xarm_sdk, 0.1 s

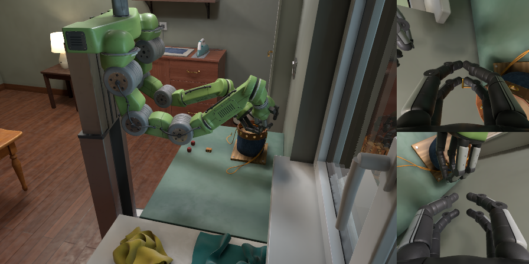R 627 -68 1083, 35 58 -74, 48 56 67, 14, tips 18 -15 147, 18 15 146, -18 15 146, -18 -15 146. L 607 0 996, 68 -41 -60, -53 29 -80, 0, tips 19 6 146, 18 -7 146, -18 -8 146, -18 9 147. Base. Camera 441 -1184 1638, -8 87 -49, 100 9 0
right.set_servo_cartesian([627.3, -67.7, 1083.1, 137.5, -4.6, 143.8])
right.set_gripper_position(94)
right.move_thumb(18.3, -15.2, 146.5)
right.move_index(18.4, 14.7, 146.1)
right.move_middle(-18.4, 14.6, 146.3)
right.move_ring(-18.4, -15.2, 146.3)
left.set_servo_cartesian([606.8, 0.0, 996.4, -127.2, -1.4, -120.1])
left.set_gripper_position(0)
left.move_thumb(18.5, 5.9, 146.3)
left.move_index(18.4, -7.1, 146.1)
left.move_middle(-18.4, -7.8, 146.5)
left.move_ring(-18.4, 9.1, 146.9)
base.move(0.0, 0.0, 0.0)

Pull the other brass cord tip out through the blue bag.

right.set_servo_cartesian([628.8, -59.1, 1110.5, 137.4, -6.1, 144.1])
right.move_thumb(18.3, -15.9, 146.2)
right.move_index(18.4, 14.9, 146.1)
right.move_middle(-18.4, 14.9, 146.4)
right.move_ring(-18.4, -15.3, 146.3)
left.set_servo_cartesian([627.3, -10.5, 1001.0, -121.7, 6.9, -104.9])
left.move_thumb(18.5, 3.5, 145.2)
left.move_index(18.4, -3.4, 144.7)
left.move_middle(-18.4, -2.9, 144.6)
left.move_ring(-18.4, 2.9, 144.2)
